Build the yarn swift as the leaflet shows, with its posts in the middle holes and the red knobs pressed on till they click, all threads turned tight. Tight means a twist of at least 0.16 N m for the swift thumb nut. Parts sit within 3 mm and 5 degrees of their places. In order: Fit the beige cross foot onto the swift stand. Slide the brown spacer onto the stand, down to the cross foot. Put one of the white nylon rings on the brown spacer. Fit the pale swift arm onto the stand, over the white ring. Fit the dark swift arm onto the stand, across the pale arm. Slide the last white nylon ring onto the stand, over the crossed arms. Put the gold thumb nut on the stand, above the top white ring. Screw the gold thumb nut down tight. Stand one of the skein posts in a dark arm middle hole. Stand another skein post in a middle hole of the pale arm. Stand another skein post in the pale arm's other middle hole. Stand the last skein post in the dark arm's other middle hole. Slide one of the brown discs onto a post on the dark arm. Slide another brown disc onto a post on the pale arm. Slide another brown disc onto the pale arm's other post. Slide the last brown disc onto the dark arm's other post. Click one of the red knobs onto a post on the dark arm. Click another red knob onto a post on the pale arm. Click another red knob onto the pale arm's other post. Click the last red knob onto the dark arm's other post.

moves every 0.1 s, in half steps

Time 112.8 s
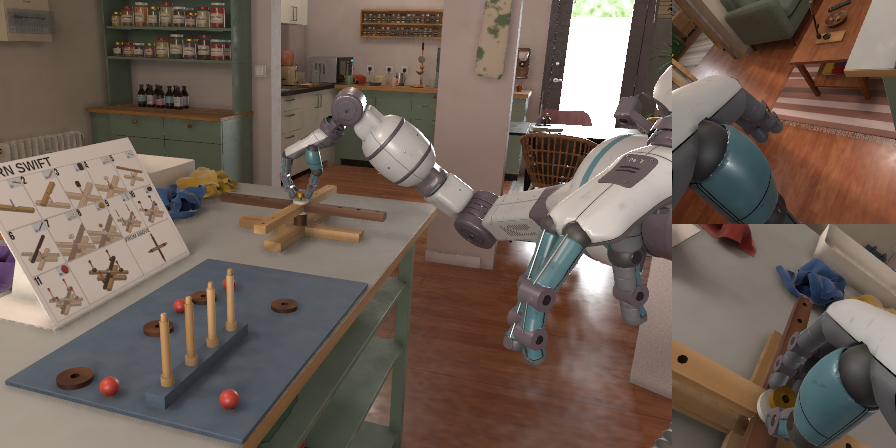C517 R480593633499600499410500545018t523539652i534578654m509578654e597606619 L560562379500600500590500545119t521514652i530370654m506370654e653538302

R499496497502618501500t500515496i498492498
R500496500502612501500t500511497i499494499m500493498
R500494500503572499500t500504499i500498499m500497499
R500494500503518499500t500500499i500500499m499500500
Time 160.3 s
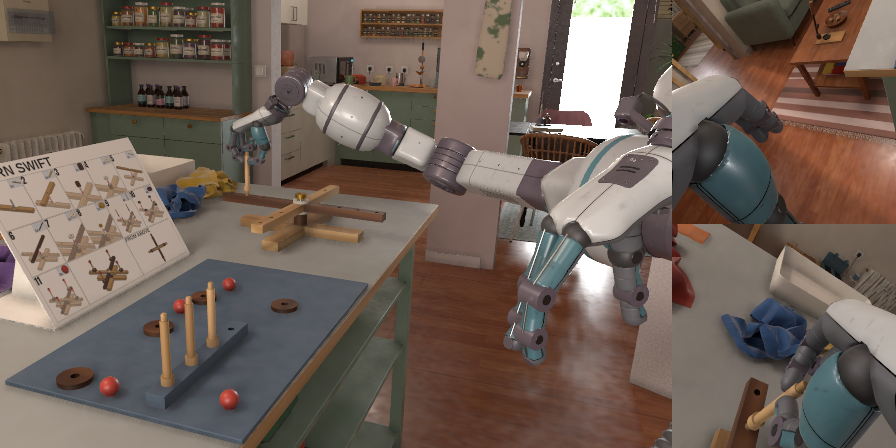C517 R442581650492600504412491547000t525544633i527571635m509555578e574572617 L560562379500600500590500545119t521514652i530370654m506370654e653538302

R500512500e505500503
R501512498
R501512498
R500514500
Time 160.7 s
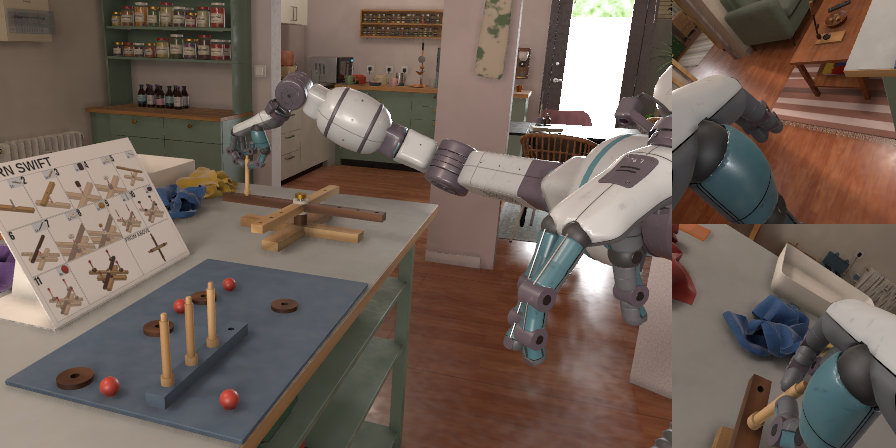C517 R442583649492600504412491547000t525544633i527571635m509555578e575573618 L560562379500600500590500545119t521514652i530370654m506370654e653538302

R500512500
hold
R500502500
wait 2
Rt501503499i501496499
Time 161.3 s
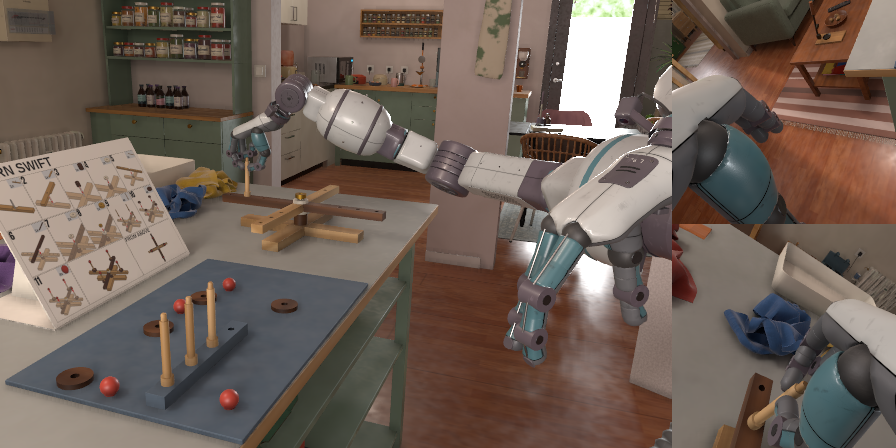C517 R442584649492600504412491547000t525544633i527571635m509555578e576574618 L560562379500600500590500545119t521514652i530370654m506370654e653538302

R500498500t500501500i500499500
Rt500499500i500501500
hold
Rt500499499i500501499
R501496498t500499500i500501500
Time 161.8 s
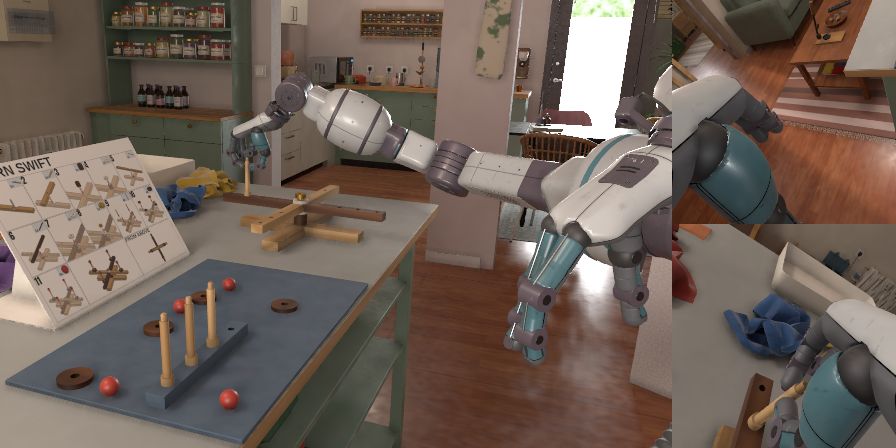C517 R442584649492600504412491547001t524542633i527572635m509555578e575574618 L560562379500600500590500545119t521514652i530370654m506370654e653538302

R501472489t500496500i499504500
R501448473t500492500i499508500m500499505
R504440438t500493500i499508500m500500507
R508452406501498498500t500501500i500501500m500501509
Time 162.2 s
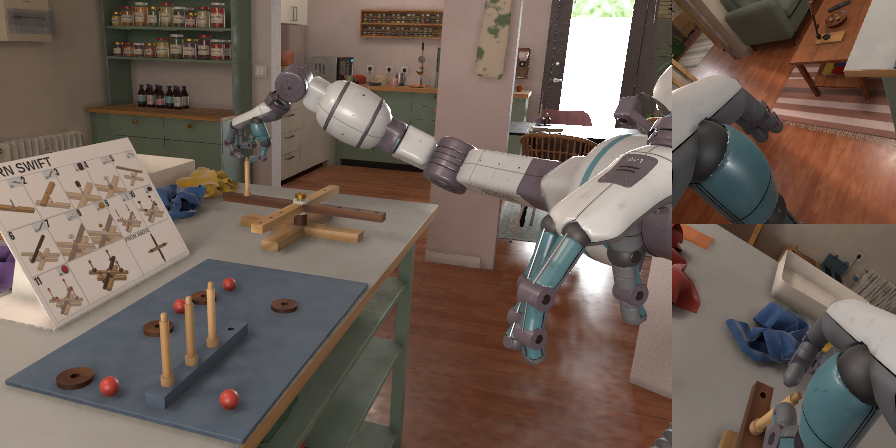C517 R443576644492600504412491547011t524536633i526580635m509555583e574572617 L560562379500600500590500545119t521514652i530370654m506370654e653538302

R508470388501494498500t500502500i500499500m500500508
R507486383498492499500t500502500m500499506
R508498381498492499500m500499504
R509504379498490499500
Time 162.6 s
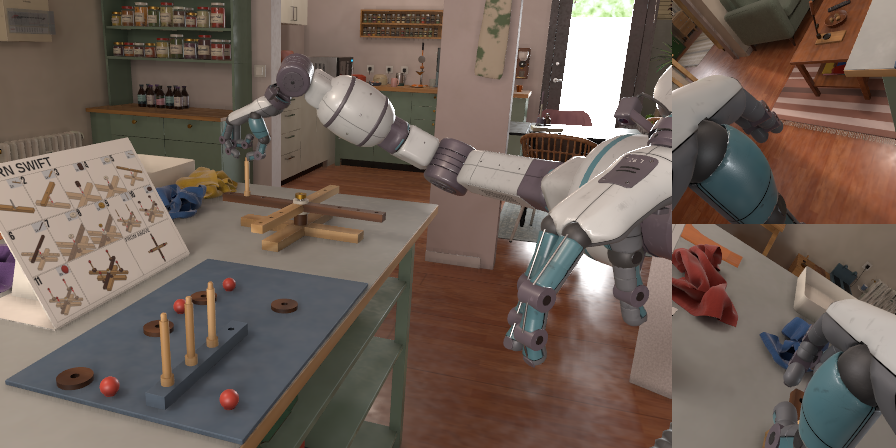C517 R445572620492600504410491543008t524538633i526579635m509554591e575573617 L560562379500600500590500545119t521514652i530370654m506370654e653538302

R510506378498488499500m500500502
R509506379498488499500m500500501
R509506379498488499500
R509506379499488497500
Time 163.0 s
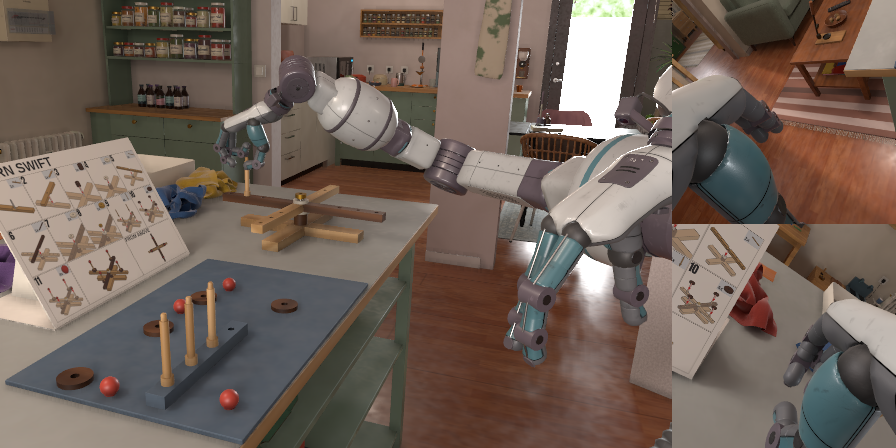C517 R446573596491600504407490536008t524538633i526579635m509554593e574572617 L560562379500600500590500545119t521514652i530370654m506370654e653538302

R509506379499488497500
R509506379498488499500
R509506379496488498500
R511506380498488499500
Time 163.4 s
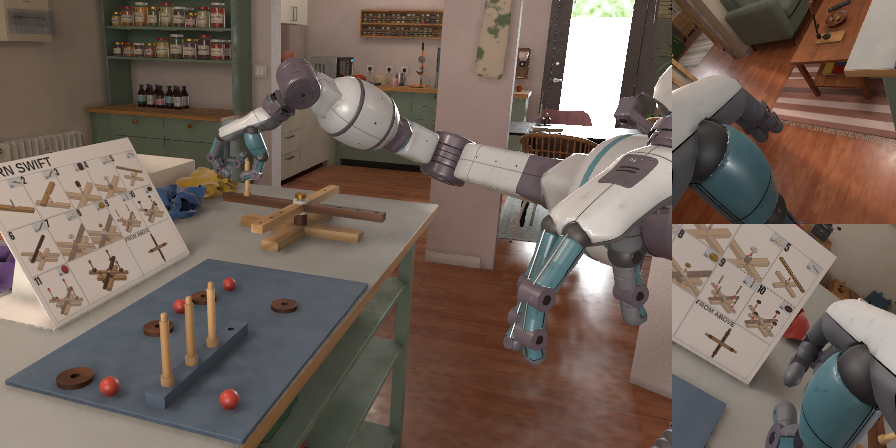C517 R448574571492600503405491529008t524538633i526579635m509554593e571566616 L560562379500600500590500545119t521514652i530370654m506370654e653538302

R511506380498490499500
R508506381497490501500
R508504381497488501500e470450479
R509504379498488499500e466452475
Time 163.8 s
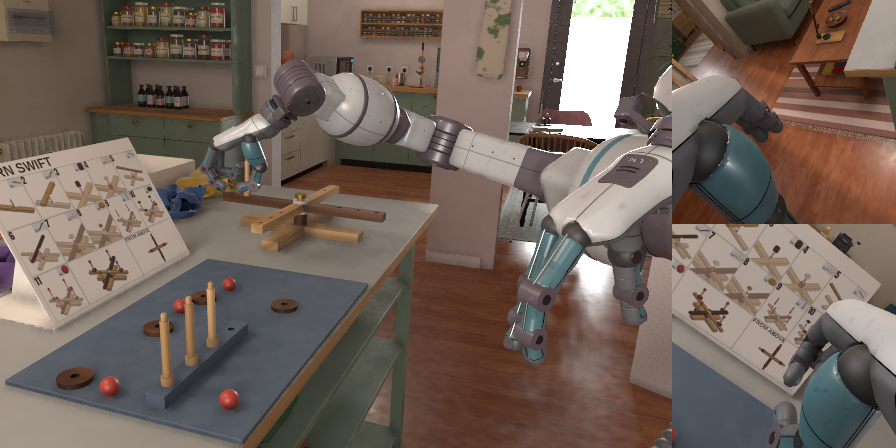C517 R450576547492600502403491522008t524538633i526579635m509554593e566556612 L560562379500600500590500545119t521514652i530370654m506370654e652538302

R509506379498488499500e463448468
R509504379498488499500
R510504382498488499500
R510504382498488499500
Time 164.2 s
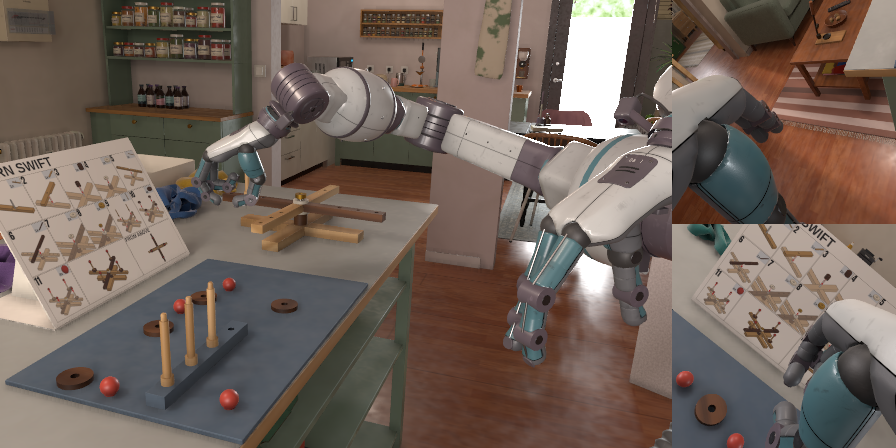C517 R452577522492600502401492514008t524538633i526579635m509554593e558544605 L560562379500600500590500545119t521514652i530370654m506370654e652538302

R508506381497488501500
R508504381499488502500
R508504381500490500500e456446439
R508504381498490499500e454452434
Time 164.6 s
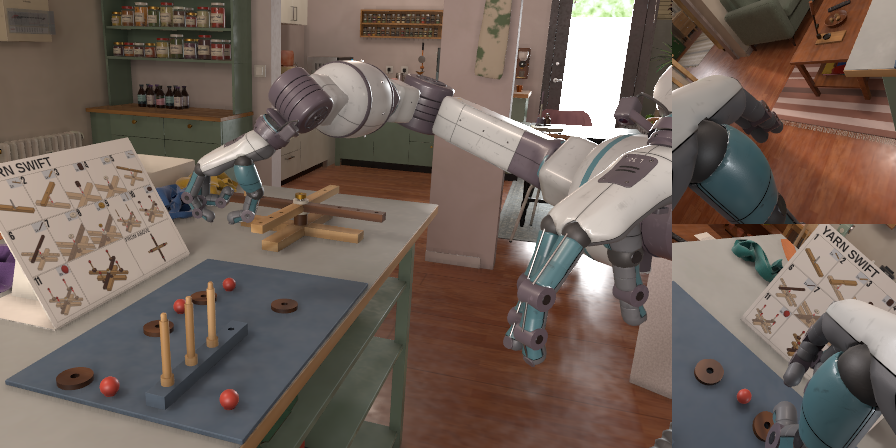C517 R454578498492600501400492506008t524538633i526579635m509554593e549532593 L560562379500600500590500545119t521514652i530370654m506370654e652538302

R509504379498490499500e456452430
R510504382499490502500e458454427
R509510384499492502500e458458422
R508522393498494499500e460468423
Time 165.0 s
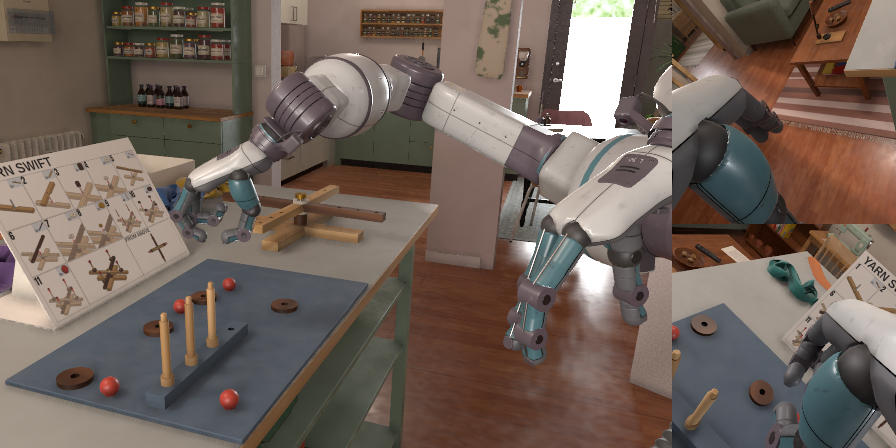C517 R456580474492600501400492499008t524538633i526579635m509554593e540522578 L560562379500600500590500545119t521514652i530370654m506370654e652538302

R506534419498496499500e468484442
R503540449
R502528480
R500510496
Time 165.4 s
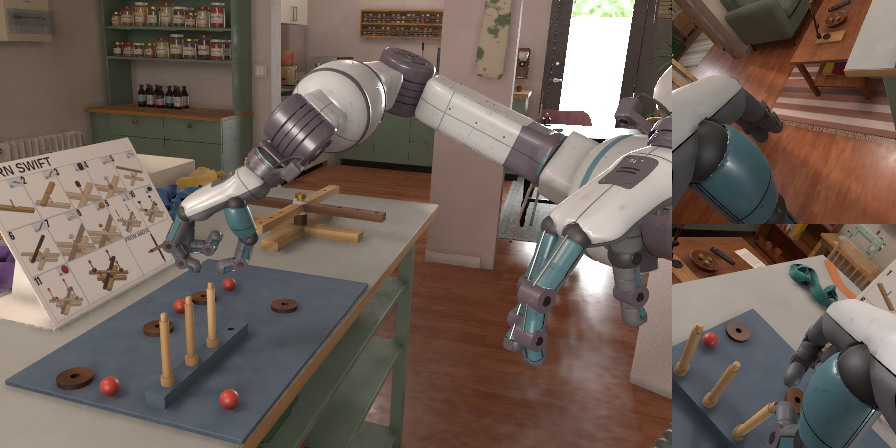C517 R456586461493600500400493498008t524538633i526579635m509554593e534520568 L560562379500600500590500545119t521514652i530370654m506370654e653538302

hold
hold
R500518500499498502500
R501536498
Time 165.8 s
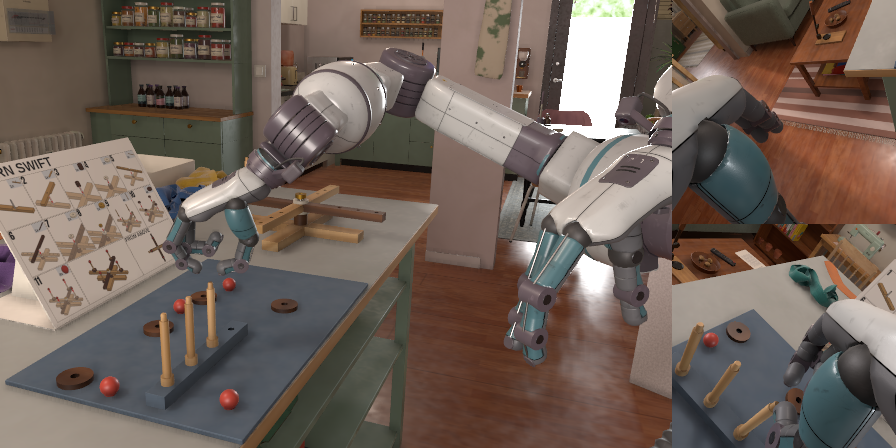C517 R457587461492600500400492497008t524538633i526579635m509554593e534521569 L560562379500600500590500545119t521514652i530370654m506370654e653538302

R500550500
R500546500t500501500i500499500
R500540500t500504500i500495500
R500528500
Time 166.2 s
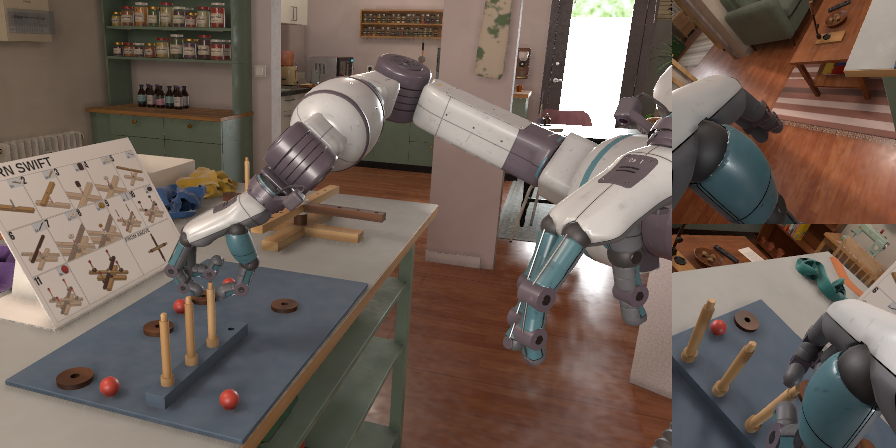C517 R457597461492600499400492497006t524539633i526577635m509554593e533523568 L560562379500600500590500545119t521514652i530370654m506370654e653538302

R500514500t500504500i501495500
Rt500503500i501495500
Ri501495500
Rt500499500i499500500
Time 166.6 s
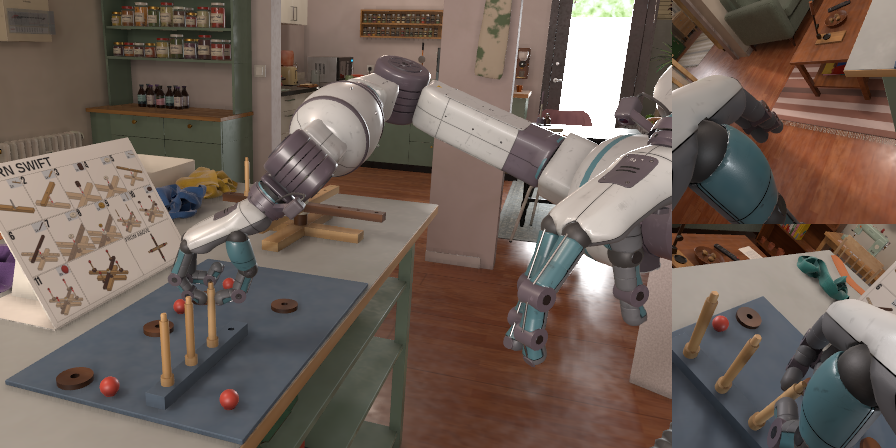C517 R457598461492600499400492497000t524543633i527571636m509554593e533524568 L560562379500600500590500545119t521514652i530370654m506370654e653538302

Rt500501499i500499499m500500499
Rt501504498i501497498m500499496
R499498502t501505497i501495497
R500484500m500500496
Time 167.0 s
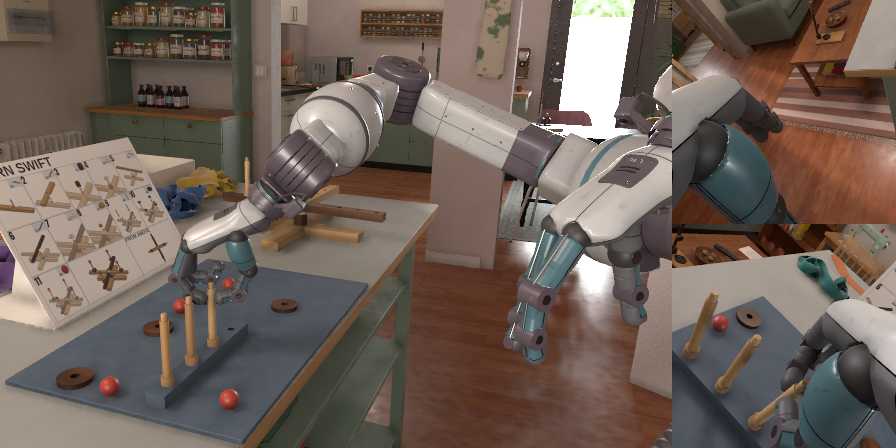C517 R457598461492600499400492497000t524543632i528571635m509553590e533524568 L560562379500600500590500545119t521514652i530370654m506370654e653538302

R501466503t501506498i501495498m500500496
R505448516m500500496
R507442538m500500496e525498538
R512450570t500505498m500500496e537516566
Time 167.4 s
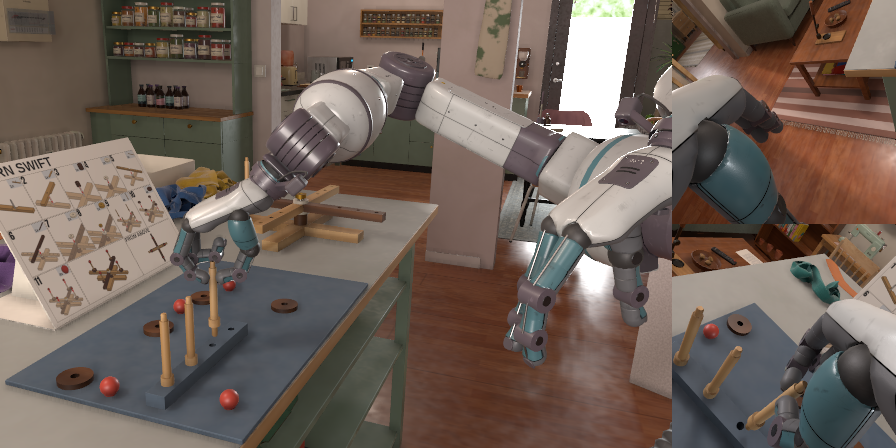C517 R457589465492600499400492497000t525544632i528571635m509554585e536522572 L560562379500600500590500545119t521514652i530370654m506370654e653538302

R516464595500502500500e547532585
R519480611m500500497
R520486613500502500500
R520490613501504498500t501505498i500494498m500501498
